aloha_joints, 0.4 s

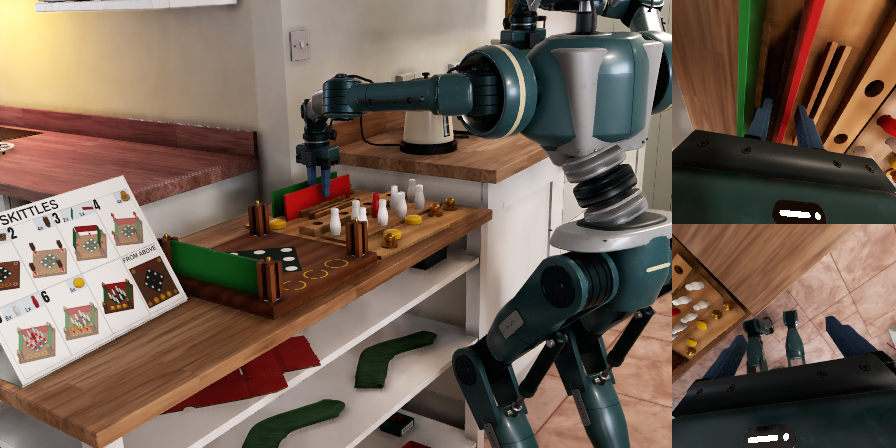R joints 120 41 -93 108 -63 99 -111, 389 -150 1048, 0 0 -100, 0 -100 0, 110. L joints 87 39 -102 57 -84 77 -49, 585 340 787, 0 0 -100, -92 -39 0, 32. Torso joints 307. Base. Camera -1144 1167 1295, 85 -43 -30, -46 -89 -4
[1.510, 0.688, -1.777, 1.003, -1.474, 1.340, -0.863, 0.29, 2.086, 0.720, -1.620, 1.891, -1.108, 1.722, -1.943, 1.00, 0.307, 0.000, 0.000, 0.000]

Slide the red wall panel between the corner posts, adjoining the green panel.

[1.510, 0.688, -1.777, 1.003, -1.474, 1.341, -0.863, 0.00, 2.086, 0.720, -1.620, 1.891, -1.108, 1.722, -1.943, 1.00, 0.307, 0.000, 0.000, 0.000]
